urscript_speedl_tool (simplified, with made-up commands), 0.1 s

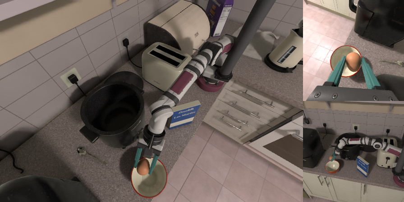R -36 560 85, -25 83 -49, -93 -6 36, 46. Camera 726, -1 83 56, 100 1 0

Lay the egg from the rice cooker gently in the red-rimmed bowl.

speedl(in_tool([-0.032, -0.069, 0.148, -0.02, -0.02, 0.27]), a=5)
rq_move(114)
